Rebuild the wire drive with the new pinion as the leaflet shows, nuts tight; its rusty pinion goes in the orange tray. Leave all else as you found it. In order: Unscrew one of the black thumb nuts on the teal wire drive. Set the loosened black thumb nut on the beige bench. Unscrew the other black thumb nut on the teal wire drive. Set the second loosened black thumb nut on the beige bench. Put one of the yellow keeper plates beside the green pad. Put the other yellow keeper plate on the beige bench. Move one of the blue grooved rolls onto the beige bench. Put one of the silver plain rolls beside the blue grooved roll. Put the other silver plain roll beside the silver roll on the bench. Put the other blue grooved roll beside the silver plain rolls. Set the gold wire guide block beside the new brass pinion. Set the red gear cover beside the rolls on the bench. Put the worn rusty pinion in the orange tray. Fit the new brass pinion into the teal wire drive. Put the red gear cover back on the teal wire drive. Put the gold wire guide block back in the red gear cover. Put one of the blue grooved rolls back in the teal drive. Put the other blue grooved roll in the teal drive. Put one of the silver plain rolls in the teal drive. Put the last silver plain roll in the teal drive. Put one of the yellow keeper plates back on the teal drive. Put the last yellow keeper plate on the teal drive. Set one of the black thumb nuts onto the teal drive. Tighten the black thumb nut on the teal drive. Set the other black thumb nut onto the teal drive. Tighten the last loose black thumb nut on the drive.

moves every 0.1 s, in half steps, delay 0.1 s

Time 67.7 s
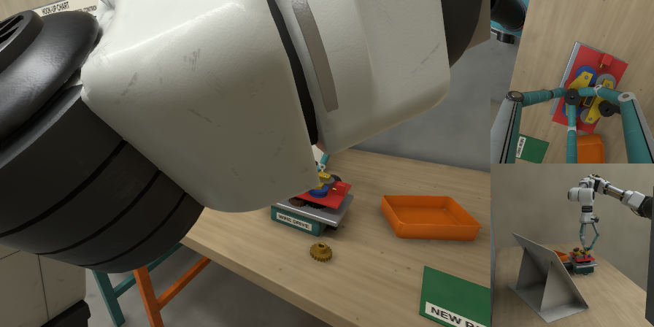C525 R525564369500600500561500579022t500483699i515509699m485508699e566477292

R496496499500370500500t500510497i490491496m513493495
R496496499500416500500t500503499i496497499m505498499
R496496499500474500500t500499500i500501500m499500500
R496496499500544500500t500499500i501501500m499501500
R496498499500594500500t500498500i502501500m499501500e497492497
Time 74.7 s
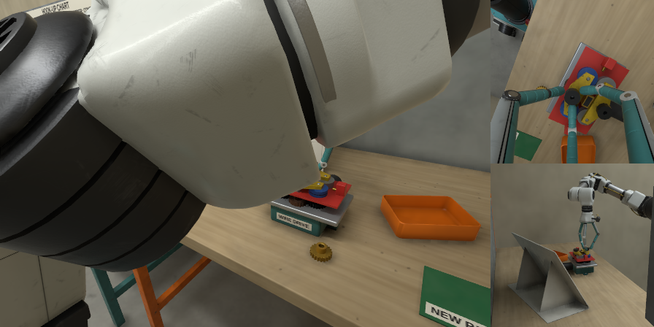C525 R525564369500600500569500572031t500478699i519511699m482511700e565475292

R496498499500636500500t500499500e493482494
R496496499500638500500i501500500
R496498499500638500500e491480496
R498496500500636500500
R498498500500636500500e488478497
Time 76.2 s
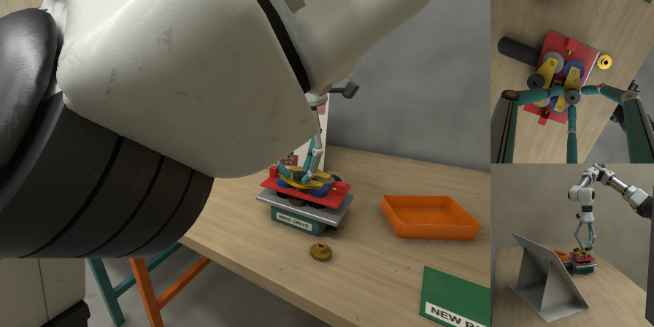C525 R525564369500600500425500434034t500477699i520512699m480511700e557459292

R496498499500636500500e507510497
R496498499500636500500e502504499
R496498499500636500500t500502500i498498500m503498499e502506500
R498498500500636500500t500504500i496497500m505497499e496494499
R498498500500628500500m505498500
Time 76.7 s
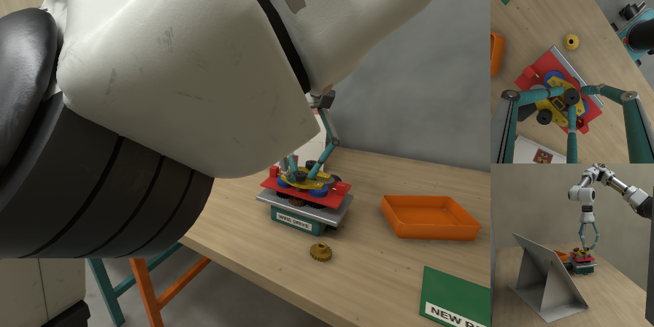C525 R524564369500600500407500536031t500478699i519511699m481510699e557459292

R498496500500586500500t500504500i496498500m504498500
R496498499500532500500t500504500i499500500m499500500
R498498500500462500500t500502500i497499499m503497499e515524495
R498498500500406500500t500506498i491495497m509494497
R498498500500374500500t500509496i488492495m514493495
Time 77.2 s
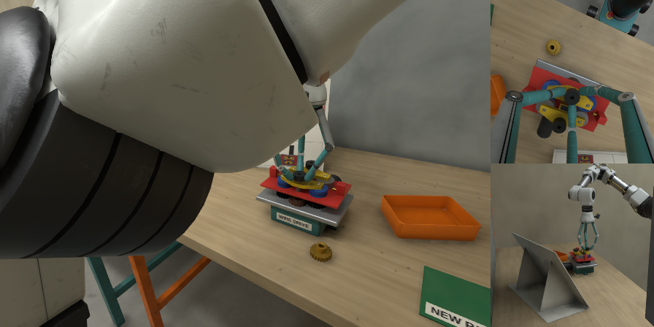C525 R525564369500600500422500563025t500481700i516510699m483509700e555457292

R496498499500364500500i489492496e526540494
R496496499500364498500t500509497i487491495m515493495
R498496500500364500500t500511497i486490495m516492494e524542495
R498496500500364498500t500512497i484490494m518491494
R498496500500362500500e519538496
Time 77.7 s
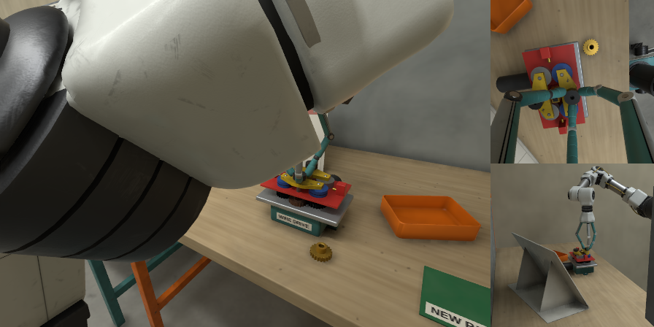C525 R524564369500600500407500463023t500482698i516509699m485509699e560465292

R496496499500362498500
R496496499500362500500i484489494m518490493e515532499
R498496500500364500500
R498496500500364500500t500510497i486491495m516492494e516532493
R498496500500362498500t500512496i484490494m518491493
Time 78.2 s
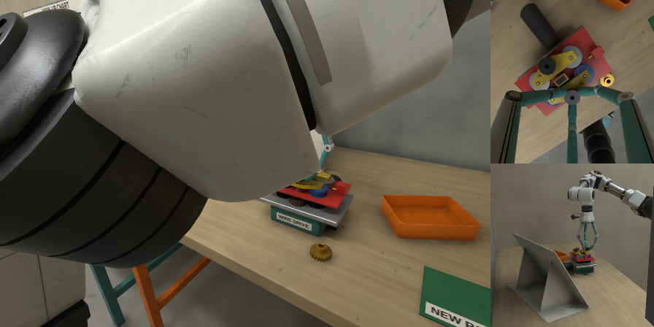C525 R525564369500600500489500401023t500482699i515509699m485509699e563472292

R498496500500362498500e513530497
R498496500500362500500
R498496500500370500500
R498498500500410500500
hold
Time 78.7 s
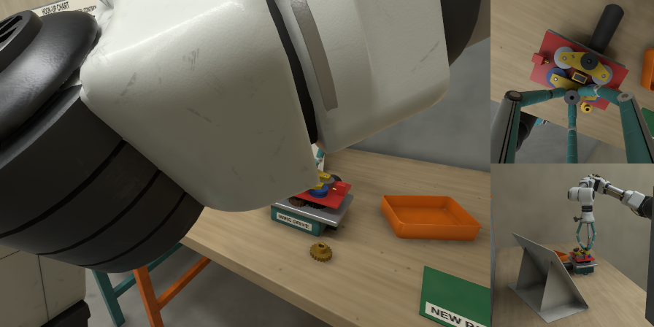C525 R525564369500600500581500441023t500482699i515508699m485509699e566477292

hold
Rt500508498i490493496m512494496
hold
R496496501500492500500
R496496501500452500500e502498492
R496496501500406500500
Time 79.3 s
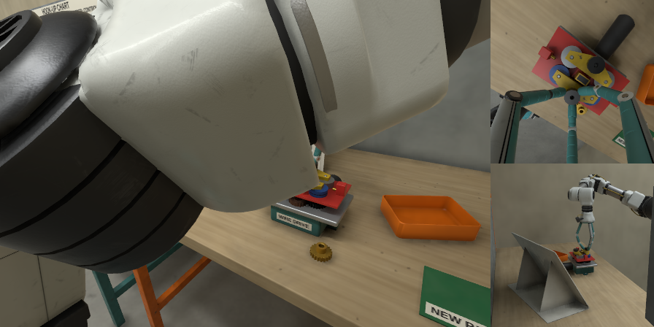C525 R525564369500600500587500451023t500482699i516508699m485509699e566477292

R498496500500376500500
R498496500500366500500
R498496500500362500500i488492496m514494495e501502494
R496498499500362500500t500510497i487491495m515493494
R496496501500362500500t500512496i485491494m517492493
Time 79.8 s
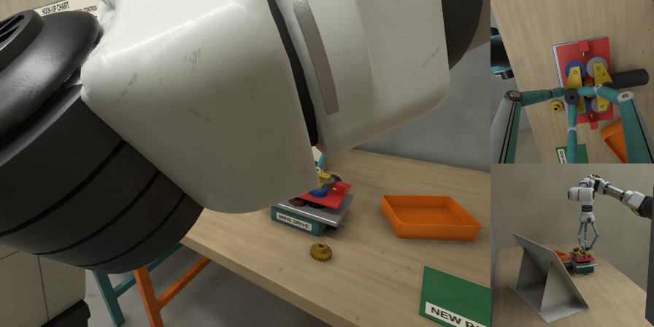C525 R525564369500600500593500537023t500482699i516508699m485509699e566477292

R496496501500362500500i484490494e501502496
R496496499500362500500t500512496m517491493
R496496499500372500500t500509497i488493495m513493495
R496496499500416500500t500503499i496498499m504498499
R496496499500474500500t500499500i501500500m499500500
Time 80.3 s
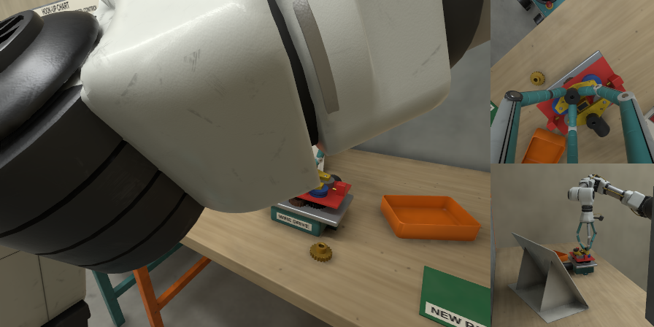C525 R525564369500600500512500599023t500482699i516508699m485509699e566477291

R496496499500544500500t500499500i501500500m499501500
R496498499500596500500t500498500i502500500m499501500e497492495
R496498499500626500500t500498500i502501500m499501500
R498498500500634500500t500497500i502502500m498501500e495488497
R498498500500636500500t500499500
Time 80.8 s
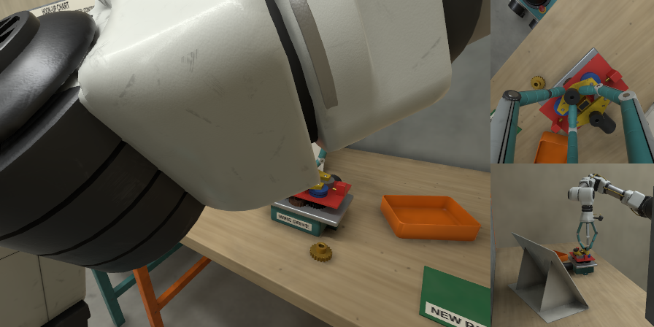C525 R524563369500600500543500590028t500479699i518509699m483511700e565475291

R498496500500636500500t500499500i501501500m498501500
R496498499500636500500i501501500m498500500e491480496
R496498499500636500500t500499501m498500500
R496498499500638500500
R498496500500638500500e491480496
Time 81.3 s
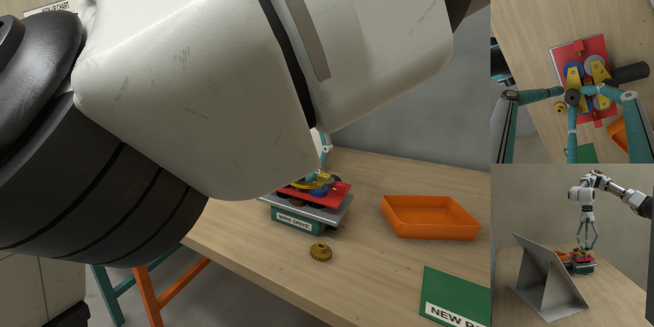C525 R524564369500600500600500505033t500477699i520511699m480512700e563470292

R498496500500636500500
R498498500500636500500
R498498501500636500500
R496498499500636500500e484474500
R496498499500636498500
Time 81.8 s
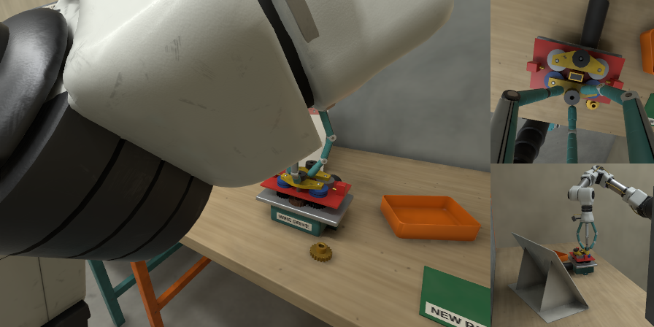C525 R525563369500600500551500414034t500477700i520511699m480512700e559463292

R498498500500636500500e494492499
R498498500500636500500e499498498
R498498500500636500500e507510497
R498498500500636500500e500500498
R496496499500636500500e502506500
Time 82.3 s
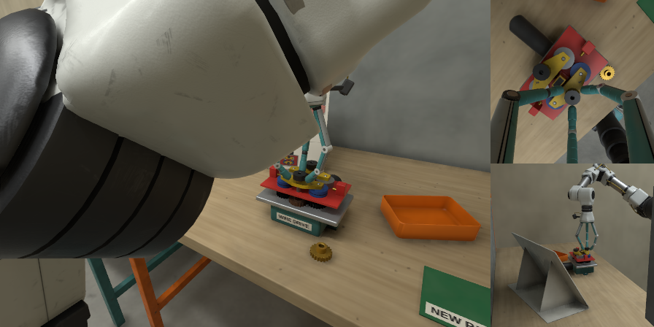C525 R525564369500600500449500414034t500477700i520511699m480512700e557459292

R496496499500638500500e500502498
R496498499500638500500e502506500
R498498500500636500500e504508499
R498498500500636500500t500504500i497499500m503499500e504508499
R498498500500636500500t500506500i496498500m505497500
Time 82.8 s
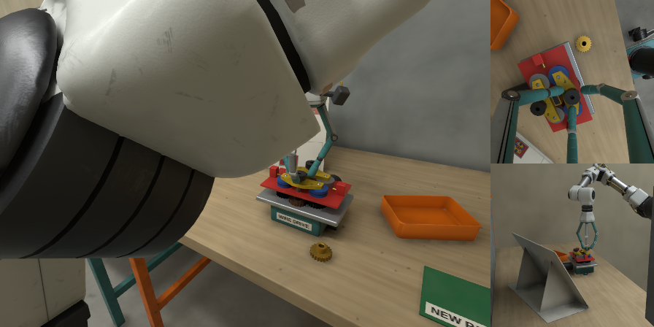C525 R525563369500600500400500504034t500477700i520511699m480512700e556459292

R498498500500628500500t500506500i496498500e485480503
R496496499500586500500t500506500i496497500m504497500
R496496501500532500500t500501500i495497500m501500500
R496498499500462500500t500505498i495498498m505497498
R496498499500406500500t500510496i489495496m511493496e524536495
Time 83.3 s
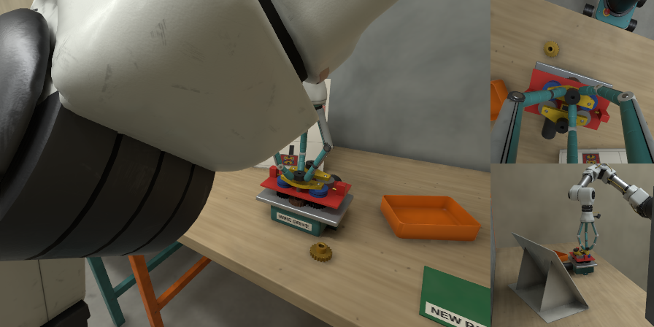C525 R525563369500600500433500574025t500482701i517509700m484510700e554456292

R496498499500374500500t500512496i488493495m513492495
R498496500500364500500t500512496i489492496m514494495e529544492
R496496501500364500500t500513496i488490495m516493494
R496496501500364500500t500514495i486489494m518492493e524540495
R496496499500362498500t500515495i485489493m518491493
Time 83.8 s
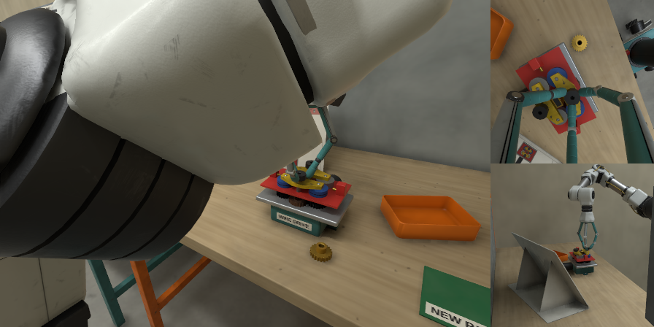C525 R525563369500600500400500494022t500483699i515510699m484508699e559463292

R496496499500362498500e520536494
R496496499500362498500
R496496499500364500500i485489494e517534496
R496496499500364500500
R496496499500364500500e515532495
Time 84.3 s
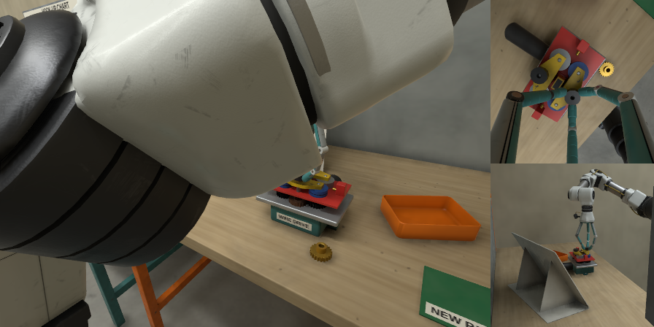C525 R525563369500600500458500409022t500483699i515509699m485509699e563470292

R496496499500362500500
R498496500500362500500e514532495
R498496500500362500500
R498496500500362500500e512526494
R498496500500362500500e505510495
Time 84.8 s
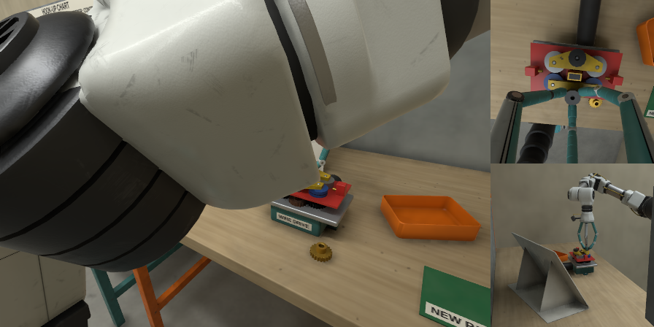C525 R524563369500600500561500420022t500483699i515509699m485509699e565476292

R498496500500364500500
R498496500500364500500
R498496500500362500500i485488494
R498496500500362500500e501502494
R498496500500362500500
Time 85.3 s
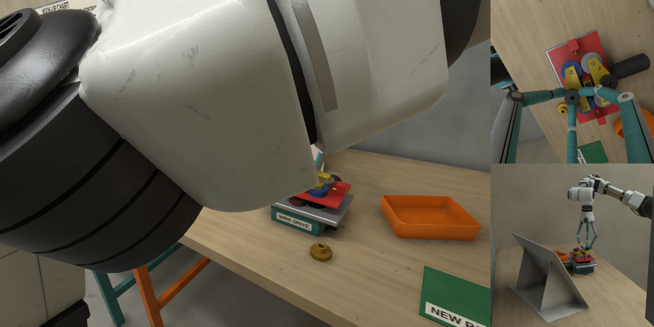C525 R524563369500600500599500516022t500483699i515509699m485509699e566477292

R498496500500362500500
R498496500500370500500e499496494
R498496500500412500500
R496496501500456500500
hold
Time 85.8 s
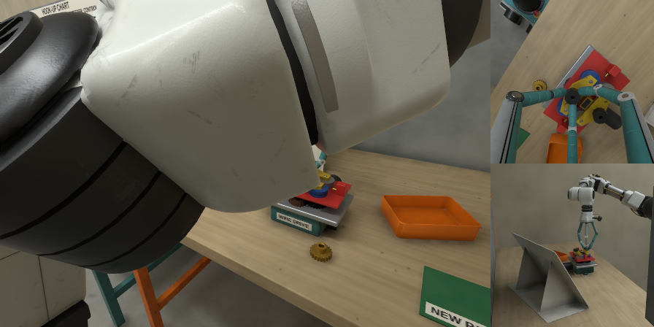C525 R525563369500600500540500591022t500483699i516509699m486509699e565476292

hold
hold
R496496501500452500500
R496496499500414500500t500511497i488491496m513493496
R496496499500426500500t500504499i496497499m504498499
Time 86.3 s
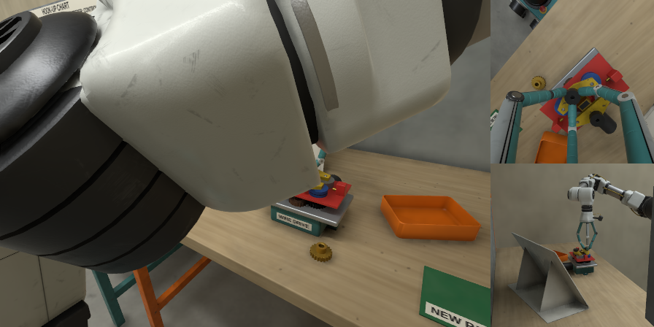C525 R525563369500600500528500596022t500483699i515509699m485509699e565476292

R496496499500476500500t500499500i501500500m500501500
R496496499500544498500t500499500i501500500m499501500
R498496500500596498500t500498500i502500500m499501500e497492495
R496496499500624500500t500498500i502501500m498501500
R498498500500634500500t500497499i503502499m497501499
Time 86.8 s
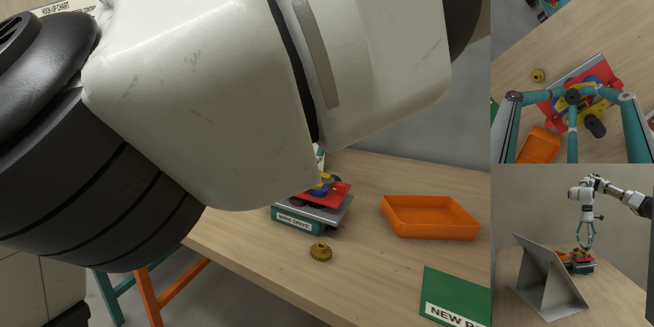C525 R525563369501600500524500597027t500480700i518509700m483511700e565476292

R498498500500636500500t500497500i502502500e493482494
R498498500500636500500m498501500
R496498499500636500500e493484494
R496498499500636500500
R496498501500636498500
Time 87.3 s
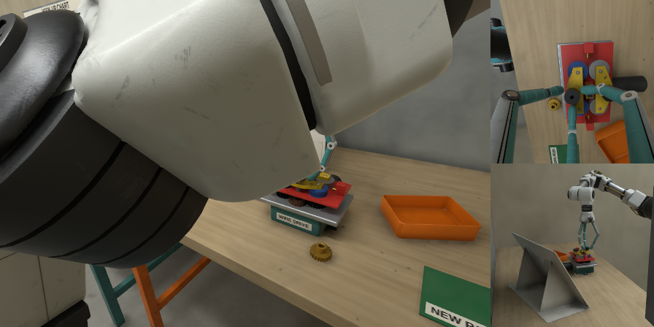C525 R525563369500600500597500526034t500477700i520512700m480512699e563471292

R498498500500636498500e491478494
R496496499500638500500
R498498500500638500500
R498498500500636500500e484472496
R496498499500636498500
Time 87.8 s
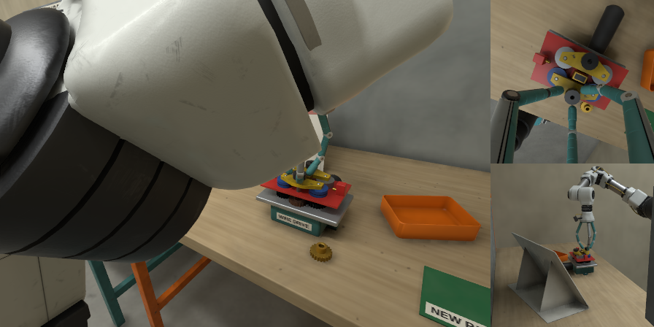C525 R525563369500600500568500427034t500477700i520512700m480512699e559464292

R496498499500636498500e484474500
R498496500500636498500e495490497
R498498500500636500500e499498496
R498498500500636500500e505506495
R498498500500636500500e505508497
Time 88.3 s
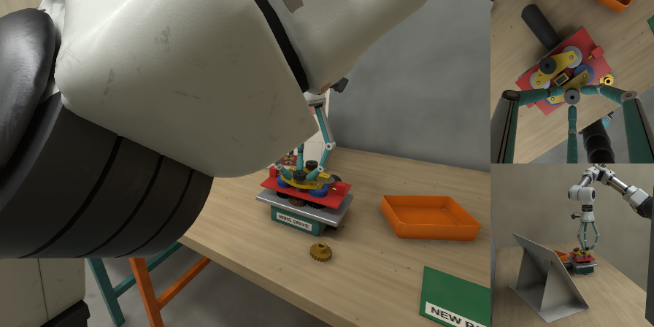C525 R525563369500600500469500405034t500477700i520512700m480512699e556459292

R496498501500636500500e507508497
R496498499500636500500e503504497
R496496499500638500500e500502500
R496496499500638500500e505508497
R498498501500636500500t500503500i497499500m502499500e502504499
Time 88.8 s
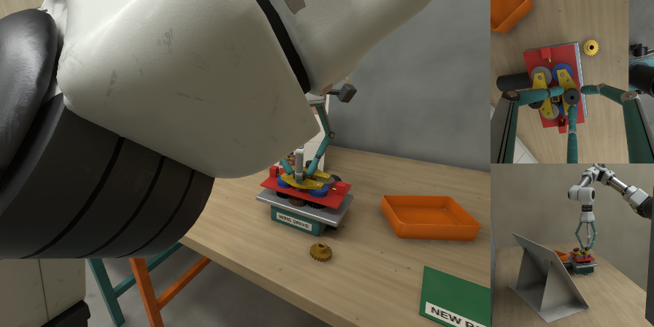C525 R525563369500600500402500483034t500477700i520512700m480512699e556459292

R498498500500636500500t500505500i495497500m504498500e494492501
R498498500500628500500t500505500m504498500
R496496499500586500500t500505500i495497500m504498500
R496498499500532500500t500501500i499500500m504497500
R496498499500462500500t500504499i494498498m503497499e513520497
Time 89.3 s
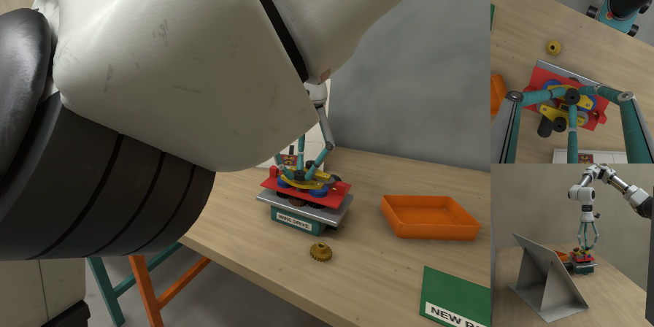C525 R525563369500600500431500572026t500481700i517509700m484510699e554456292

R498498500500406500500t500510496i488495495m510494496
R498498500500374500500t500512496i487493495m512494495e530544493
R498496501500364498500i489492496
R496496501500364498500i488490495m515494495e526542496
R496496501500364500500t500512496i486489494m516493494
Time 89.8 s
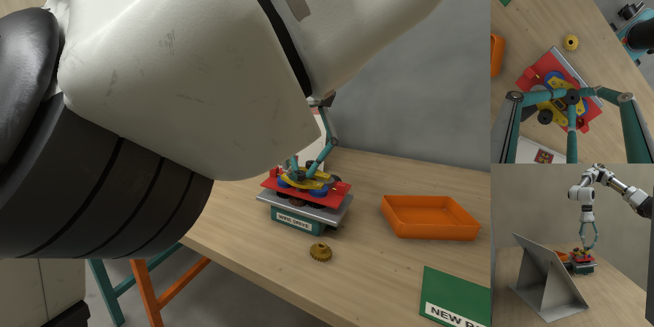C525 R525563369500600500401500516023t500483699i515509699m484509699e558461292

R498496500500364500500t500514496i484488494m517492494
R496496499500362500500e520536494
R496496499500362498500
R496496499500362500500i484488493
R496496499500362500500e515532495
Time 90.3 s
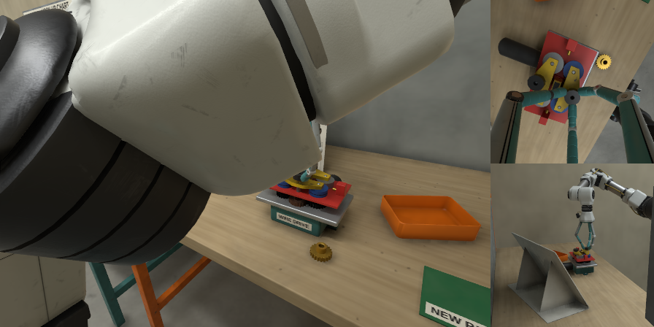C525 R525563369500600500440500420022t500483699i515508699m485509699e562469291

R496496499500362500500t500512496i485489494m515493495
R496496499500364500500t500513495i483489493m517492494e515532495
R496496499500364500500
R496496499500364500500e514530495
R498496500500362500500t500513496i484488493
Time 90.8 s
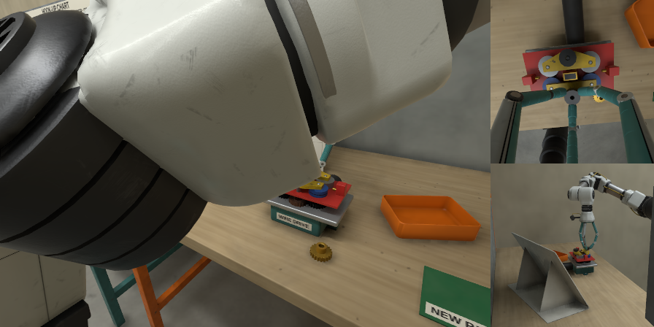C525 R525563369500600500542500409022t500483699i515508699m485509699e565474292

R498496500500362500500
R498496500500362500500e504506493
R496496499500362500500
R496496499500362500500
R496498499500362500500e501502494
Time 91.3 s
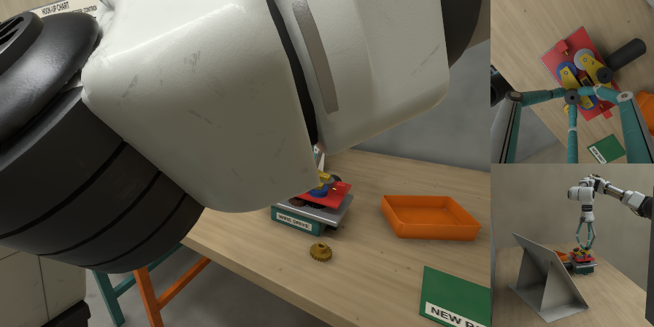C525 R525563369500600500600500495022t500483699i516508699m486510699e566477292

R498498500500364500500
R498498500500364500500
R498498500500364500500e503508497
R498498500500362500500e501502496
R496496499500370500500
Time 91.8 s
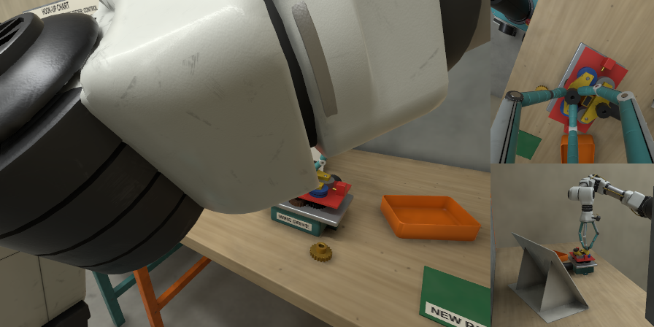C525 R525563369500600500552500586022t500483699i516508699m486510699e566477291

R496492499500410500500i482490493m516490494
R498490500
hold
Rt500508498i488492496m511493496
R496496499
